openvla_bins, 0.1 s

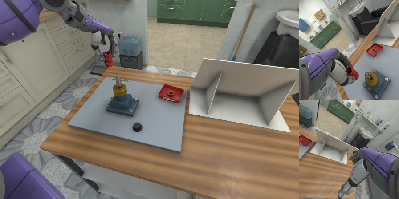R 349 18 165, 0 71 71, 52 -60 61, 96, tips 15 -12 123, 21 106 124, 4 106 125, -13 107 122. L -154 -160 501, 0 70 71, -59 57 -57, 24, tips 15 -26 124, 24 -66 125, 7 -65 125, -10 -43 55. Base. Head 31 45. Camera 1309, 0 -71 -71

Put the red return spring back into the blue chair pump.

128 128 128 128 128 128 255 128 128 128 128 128 128 128 128 128 128 128 128 133 134 129 128 128 128 24 128 128 128 128 128 128 128 128 128 128 128 128 128 128 128 128 128
